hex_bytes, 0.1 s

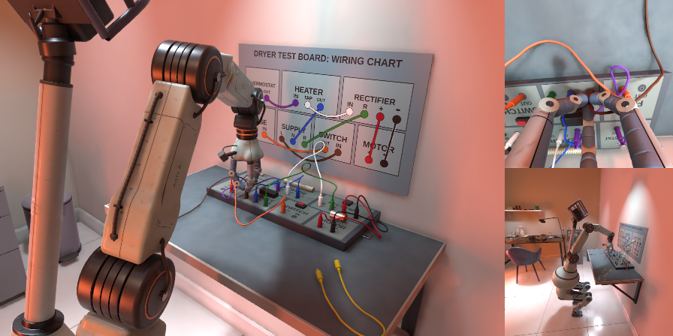R -11 439 980, 0 100 0, -26 0 97, 5, tips 0 -10 145, 10 4 145, -10 5 145. Base. Camera 505, 0 36 93, 100 -1 0

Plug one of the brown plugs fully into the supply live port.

800800800800800800D4A80080080081580D801800800800800800800
